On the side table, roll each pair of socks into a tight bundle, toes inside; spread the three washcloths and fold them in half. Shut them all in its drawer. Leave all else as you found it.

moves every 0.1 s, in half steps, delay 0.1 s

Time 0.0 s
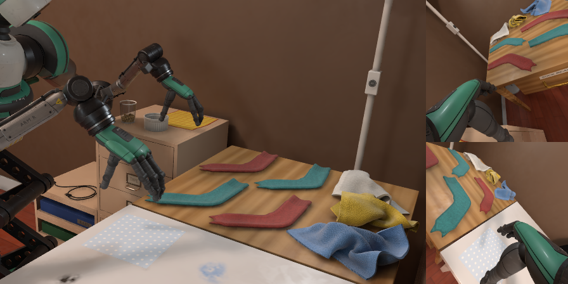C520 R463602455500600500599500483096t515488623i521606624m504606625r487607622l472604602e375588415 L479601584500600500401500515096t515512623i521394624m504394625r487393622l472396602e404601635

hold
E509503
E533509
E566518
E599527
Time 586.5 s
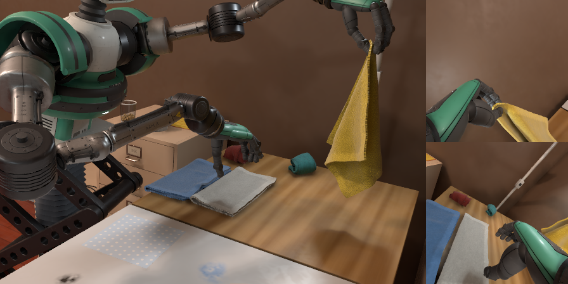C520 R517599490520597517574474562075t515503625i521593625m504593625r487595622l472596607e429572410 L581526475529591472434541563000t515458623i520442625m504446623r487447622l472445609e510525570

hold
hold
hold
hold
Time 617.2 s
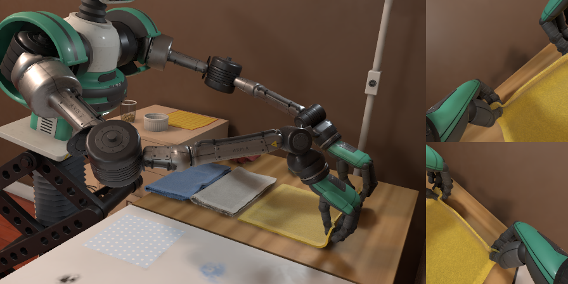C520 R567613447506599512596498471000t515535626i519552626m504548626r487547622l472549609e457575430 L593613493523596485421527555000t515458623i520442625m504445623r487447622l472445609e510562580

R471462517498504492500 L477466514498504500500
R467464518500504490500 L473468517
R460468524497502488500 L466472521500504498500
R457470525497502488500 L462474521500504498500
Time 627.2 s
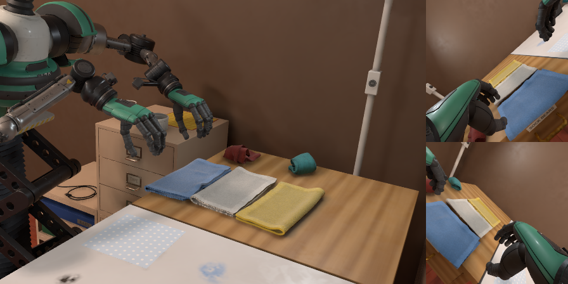C520 R465594491527596493593472476050t515514624i521579625m504580625r487580621l472582609e382581434 L490601546528593478427535559041t515480624i521425625m504424625r487425622l472422610e436559652

L443542496492496489500t500496500i500505500m500505500r500505500l500504500
L441542497490496489500t500497500l500503500
L445544498490494489500t500496500i500505500m500505500r500504500
L461550494492494489500i500501500m500501500l500503500e489534494
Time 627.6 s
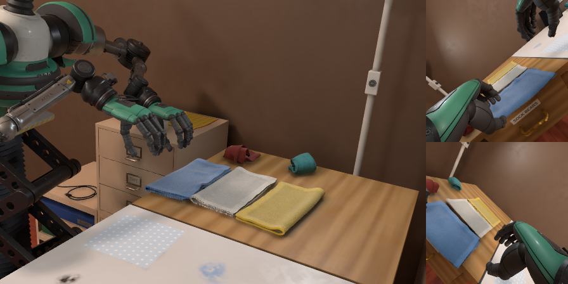C520 R465594491527596493593472476050t515514624i521579625m504580625r487580621l472582609e382581434 L476611545537589472429546552032t515476624i521430625m504429625r487430622l472427610e429567655

L478560489492496489500t500491498i500504499m500502499r500502500l500503500
L486566486492496489500t500499500i500501500m500501500
L486568486492496489500t500495499i500503500m500502500r500502500l500502500
L486566488492496487500t500502501i500500501
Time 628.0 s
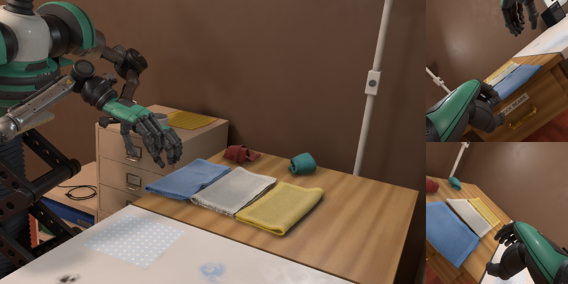C520 R466594491527596493593472476050t515514624i521579625m504580625r487580621l472582609e382581434 L473623542544584469430554548025t515471624i521432625m504431625r487432622l472430610e428574652

L486564488494496487500t500499500i500501500
L496554486495498493500t501491498i500505499m500503499e496536476
L510542486497498496500t500499500i500502500m500501500e505524477
L518536487t500504500i500500501m500501500
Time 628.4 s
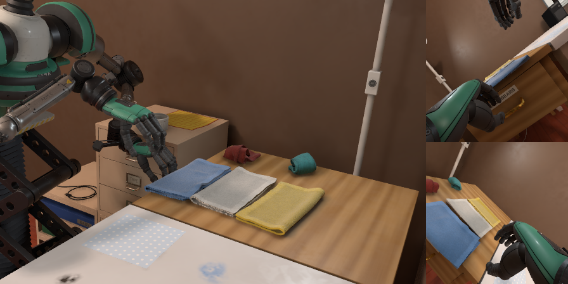C520 R465594491527596493593472476050t515514624i521579625m504580625r487580621l472582609e382581434 L473637539551579467433561543017t516466623i521436625m504433625r487433622l472431610e426585646

L516534487500500498500i500498501
L509520493t500504501i500499500
hold
hold
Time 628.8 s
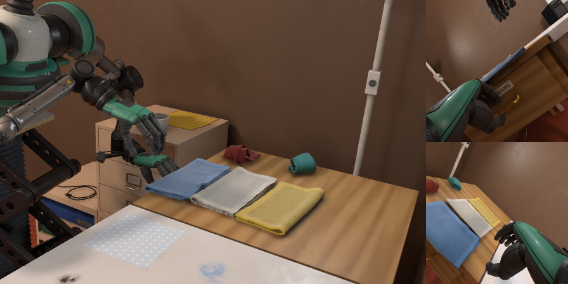C520 R465594491527596493593472476050t515514624i521579625m504580625r487580621l472582609e382581434 L475641537551579466434561543025t515473624i521434626m504433625r487433622l472431610e426587643

hold
L506508497
L511516492
L513518490
L513518492
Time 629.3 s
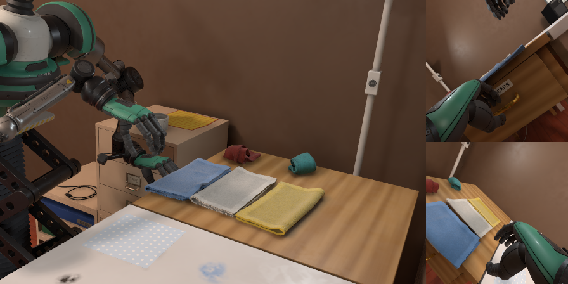C520 R465594491527596493593472476050t515514624i521579625m504580625r487580621l472582609e382581434 L476643537551579466434561543025t515473625i521434626m504433625r487433622l472431610e426588642

L513518492
L513516492
L507510495
hold
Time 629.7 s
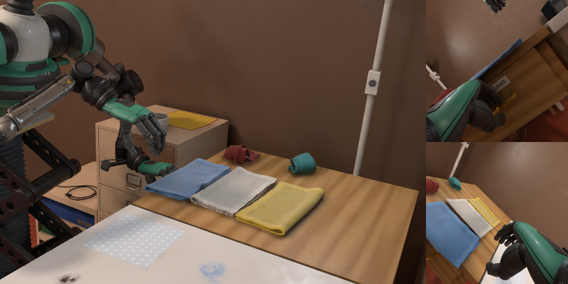C520 R465594491527596493593472476050t515514624i521579625m504580625r487580621l472582609e382581434 L479647535551579466434561543025t515473625i521434626m504433625r487433622l472431610e427591639

L502500500
Lt500497500i500503500m500501501r500503500l500503500
Lt500494500i500506500m500504501r500506500l500505500
Ll500506500
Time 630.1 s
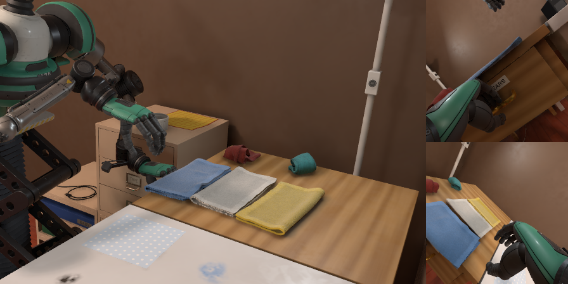C520 R465594491527596493593472476050t515514624i521579625m504580625r487580621l472582609e382581434 L479647535552579466434562543020t515470625i521436626m504436625r487436622l472433610e427591639

Lt500495500i500506500m500505500r500506500l500506500
Lt500495500i500506500m500506500r500506500l500506500
Lt500495500i500506500m500506500r500506500l500506500
Lt500495500i500501500m500506500r500506500l501506500
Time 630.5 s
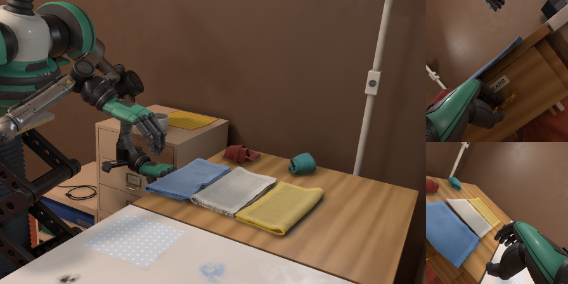C520 R465594491527596493593472476050t515514624i521579625m504580625r487580621l472582609e382581434 L480647535552579466434562543007t515464625i521442626m504442626r487443622l472441610e427591639

L498500500i500500499m500506500r500504500l501506499
Lt500492497i500508497m500502498r501503499l500506499
Lt502478490i499516494m500505496r501505498
Lt504466482i498522491m501509494r501507497l500502500
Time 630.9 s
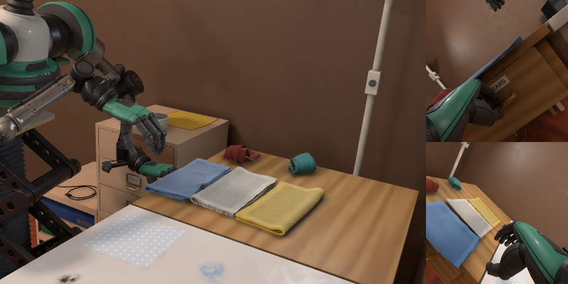C520 R466594491527596493593472476050t515514624i521579625m504580625r487580621l472582609e382581434 L480647535551579467434561543003t516462624i521443626m504444625r487445623l472448609e427591639

Lt505464480i498523489m501511494
Lt504465481i497522490r501508497l501501500
Lm500510495l500501500
Li498522490
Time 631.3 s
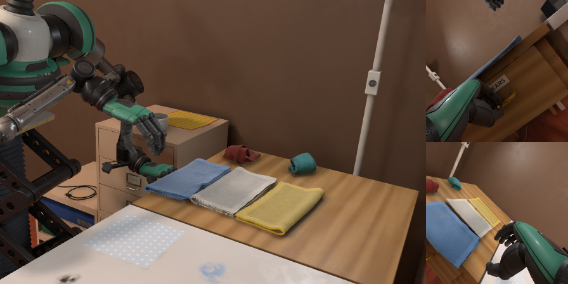C520 R466594491527596493593472476050t515514624i521579625m504580625r487580621l472582609e382581434 L480647535552579467434561544001t516461624i521444626m504445625r487446623l472449609e427591639

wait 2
L489498506
L479496511
L472496516t504466481r502509496l502502499
L470496517
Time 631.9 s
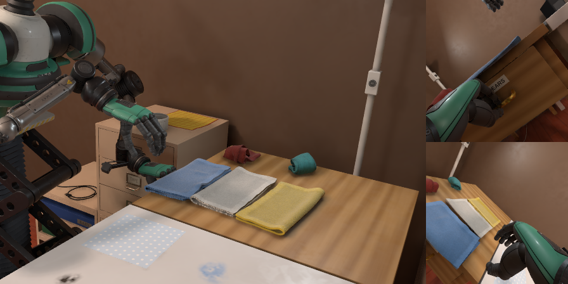C520 R466594490527596493593473476050t515514624i521579625m504580625r487580621l472582609e382581434 L479648535552579467434561544001t515460624i520444626m503445625r487445623l472448609e427591639

L470496517e494492515
L470496517
L470496517
L472496514
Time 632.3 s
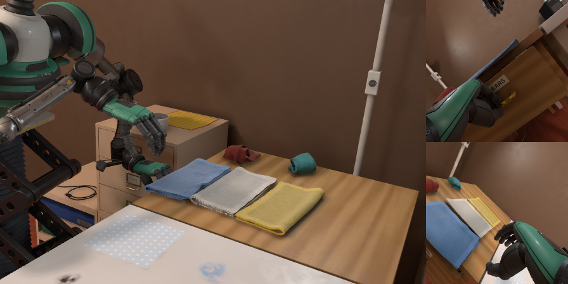C520 R466594490527596493593473476050t515514624i521579625m504580625r487580621l472582609e382581434 L474648538552579467435562544001t516460624i520444626m503445625r488445623l472448609e425590642

L479496511
hold
hold
hold
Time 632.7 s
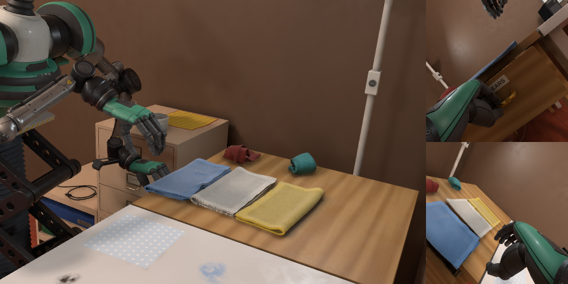C520 R466594490527596493593473476050t515514624i521579625m504580625r487580621l472582609e382581434 L472648539552579467435561544001t516460624i520444626m503445625r488445623l472448609e424589643

L474496514499500504500
L457496525501500506500
L450496528503500508500t503467482r501509495l501502499
L452496527501498508500
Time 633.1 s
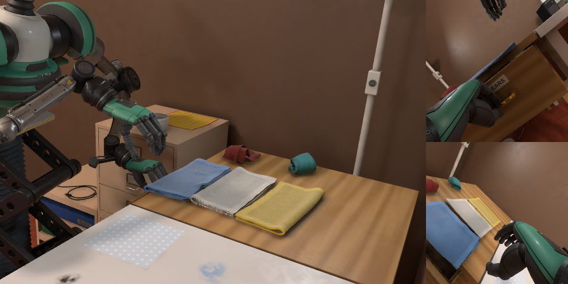C520 R466594490527596493593473476050t515514624i521579625m504580625r487580621l472582609e382581434 L467648541550580468434559545001t516460624i520444626m503445625r488445623l472449609e423588645

L452496527501498510500
L452496527503498510500
L454496527e491482520
L457496525501500506500
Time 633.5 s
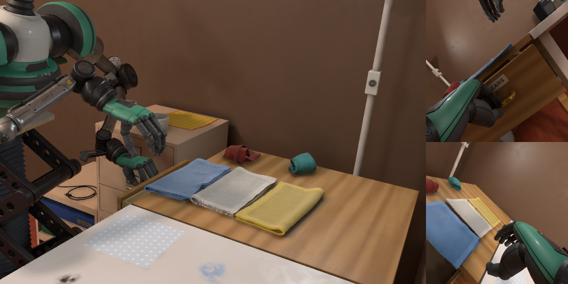C520 R466594490527596493593473476050t515514624i521579625m504580625r487580621l472582609e382581434 L459648546546584471430555547001t515460624i520444626m503445625r487445622l472448609e420586649

L459496524
L459496524501498506500
L457496525
L459496524501498506500
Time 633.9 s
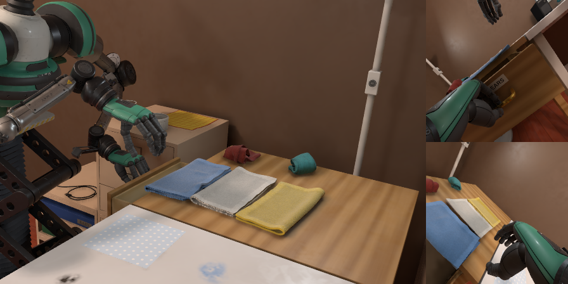C520 R466594490527596493593473476050t515514624i521579625m504580625r487580621l472582609e382581434 L451648550544585472429552548001t515460624i520444626m503445625r487445622l472449609e418583653

L459496524
L459496524499500506500
L459496524501500506500
L461496522
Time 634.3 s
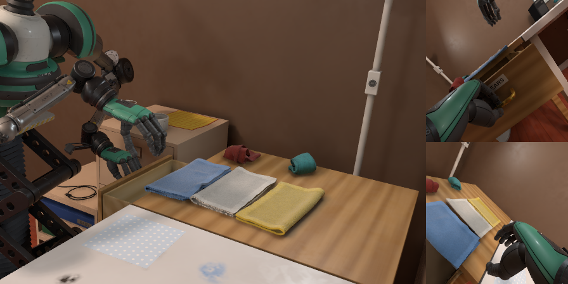C520 R466594490527596493593473476050t515514624i521579625m504580625r487580621l472582609e382581434 L444648554542587473428550549001t516460624i520444626m503445625r487445622l472449608e415581655

L472496516
hold
hold
hold
L483496511
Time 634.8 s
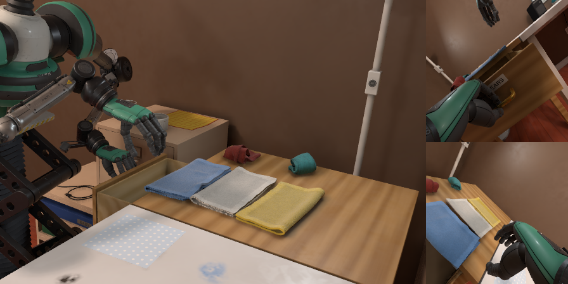C520 R466594490527596493593473476050t515514624i521579625m504580625r487580621l472582609e382581434 L441648556541587474428549549001t516460624i520444626m503445625r487445622l472449608e414580657

L472496516499498504500t502468483l500501500
L466496519
L468496519
L468496519
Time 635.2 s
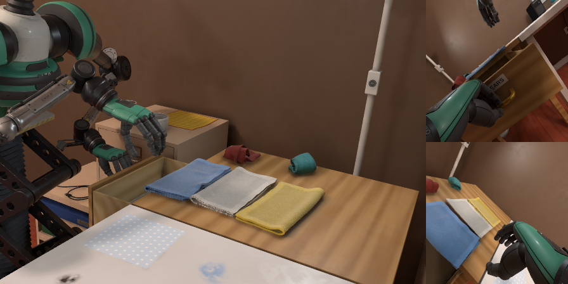C520 R466594490527596493593473476050t515514624i521579625m504580625r487580621l472582609e382581434 L437648558541588474427548549001t515460624i520444626m503445625r487445622l472449609e412579658

L468496519
hold
L487496508
hold
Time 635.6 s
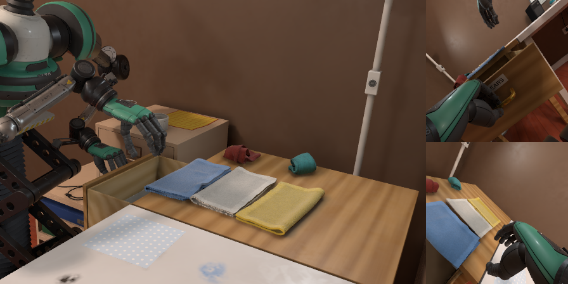C520 R466594490527596493593473476050t515514624i521579625m504580625r487580621l472582609e382581434 L433648560541588474427548549001t515460624i520444626m503445625r487445622l472449609e411578659

hold
L481496511
L472496516
L466496519499498504500
L466496519
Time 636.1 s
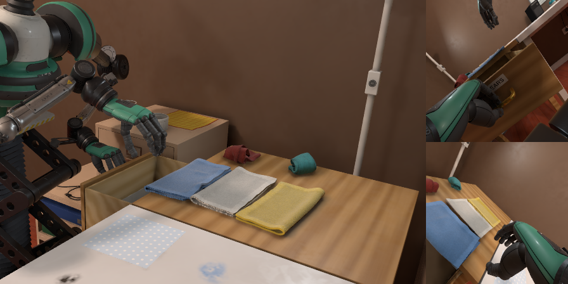C520 R466594490527596493593473476050t515514624i521579625m504580625r487580621l472582609e382581434 L430648562541588475427548549001t515460624i520444626m503445625r487445622l472449609e410577660

L468496519
L470496519
L478496513
hold
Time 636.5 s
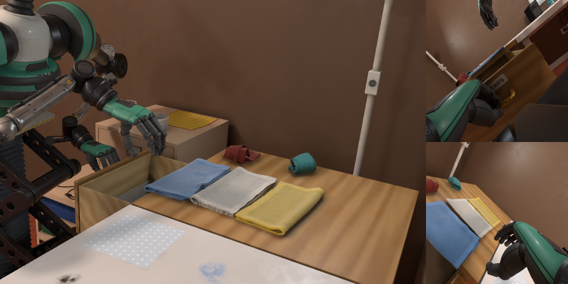C520 R466594490527596493593473476050t515514624i521579625m504580625r487580621l472582609e382581434 L426648564540588475427548549001t515460624i520444626m503445625r487445622l472449609e408577661

L491496507
hold
Lt500475489i500517493m501507497r501507497
Lt500491497i500506498m501503499r500502499
Lt500501500i500499500m500499500r500499500l500499500
Lt500501500i500499500r500499500l500498500
Lt500502499i500499499m500499499r500499499l500497500
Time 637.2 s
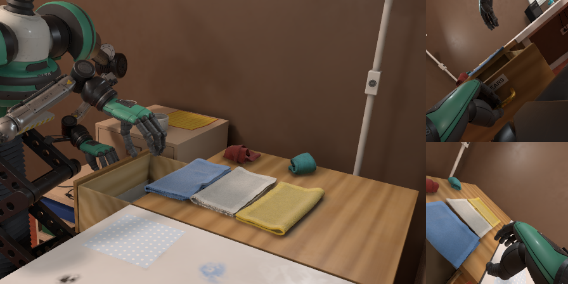C520 R466594491527596493593473476050t515514624i521579625m504580625r487580621l472582609e382581434 L426648565540588474427547549004t515461624i520442626m504443626r487444623l472449609e408576661

Lt500502500i500500499m500500499r500499499l500497500
Lt500506500i500497499m500497499r501496499l500494500
Lt500510501i500493499m500492499r501494499l500486500
Li501494498m501492498r501493499l500490500
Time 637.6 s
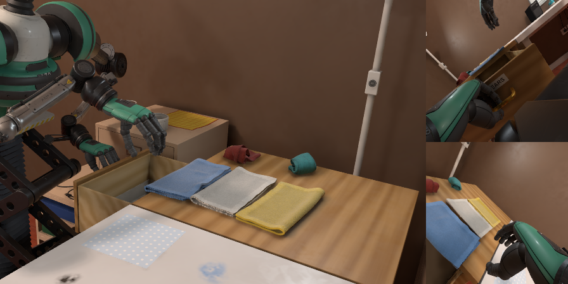C520 R466594491527596493593472476050t515514624i521579625m504580625r487580621l472582609e382581434 L425647565539588474426547548011t515464624i520438626m503439626r487440622l472445609e408576662

Li501496499l500491500
Li501500500m501498500
hold
Lm500499501
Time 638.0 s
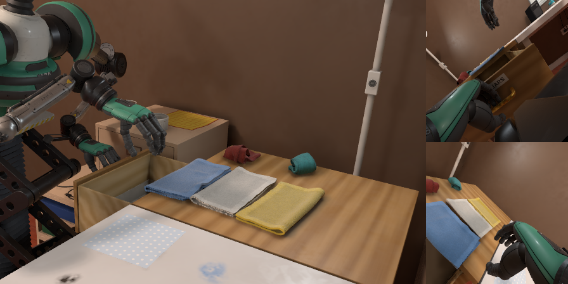C520 R465594491527596493593472476050t515514624i521579625m504580625r487580621l472582609e382581434 L425647565540588474426547548024t515473624i521433625m504434625r488433621l472431609e408576662

Lm500499501
hold
Lm500499501
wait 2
L498492500500500498500e506496501
L494482503497500494500
L495478505495500493500
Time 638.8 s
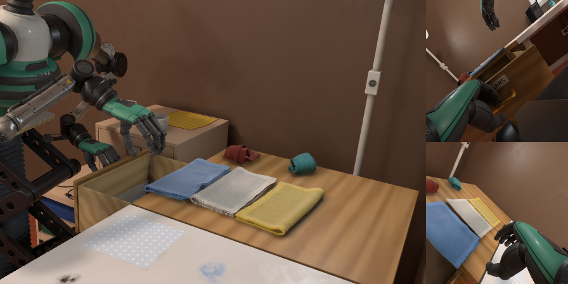C520 R465594491527596493593472476050t515514624i521579625m504580625r487580621l472582609e382581434 L424646565541587474427549548025t515473624i521433625m504433626r488433621l472431609e408575662

L495476505493502491500
L497468507489504483500m500501500
L501460508485506478500
L503456508482508474500
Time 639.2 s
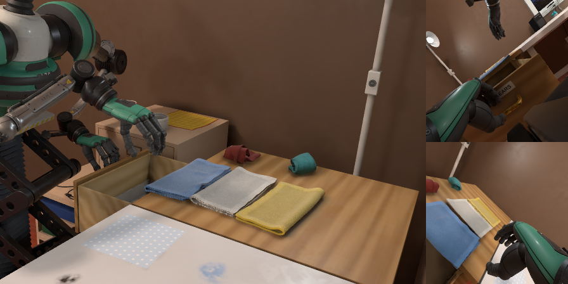C520 R465594491527596493593472476050t515514624i521579625m504580625r487580621l472582609e382581434 L424639566549581467433559546025t515473624i521433625m504433626r488433621l472431609e408573663

L503454508480510475500
L505454505480512477500
L507452505483512478500
L507452505483510478500
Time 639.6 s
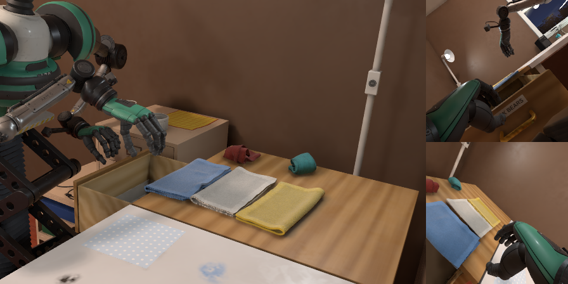C520 R465594491527596493593472476050t515514624i521579625m504580625r487580621l472582609e382581434 L425629567558566452449575541024t515473624i521433625m504434626r488433621l472431609e407568665

L505454505485510482500
L503472504490506489500
L502490500
hold
